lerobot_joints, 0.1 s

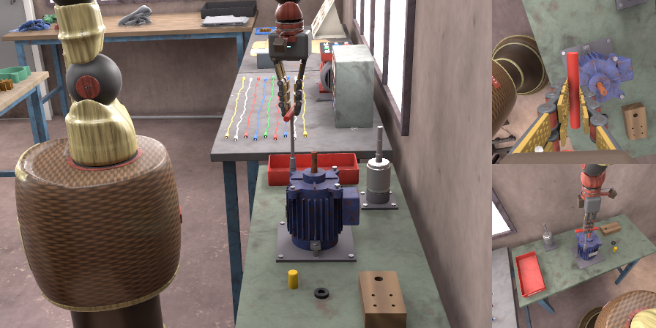R joints 11 -5 28 104 0 52 -74, 486 -83 340, 0 0 -100, 89 -46 0, 13. Torso joints 258. Base. Camera 153 -1464 796, 14 91 -39, 98 -18 -5
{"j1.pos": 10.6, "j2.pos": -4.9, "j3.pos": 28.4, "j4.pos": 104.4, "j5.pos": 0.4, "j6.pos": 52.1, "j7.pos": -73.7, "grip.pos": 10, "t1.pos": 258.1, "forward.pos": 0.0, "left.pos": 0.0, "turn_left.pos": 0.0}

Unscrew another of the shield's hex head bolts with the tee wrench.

{"j1.pos": 10.4, "j2.pos": -4.7, "j3.pos": 28.4, "j4.pos": 104.3, "j5.pos": 0.2, "j6.pos": 52.2, "j7.pos": -101.3, "grip.pos": 0, "t1.pos": 258.1, "forward.pos": 0.2, "left.pos": 0.1, "turn_left.pos": 0.0}
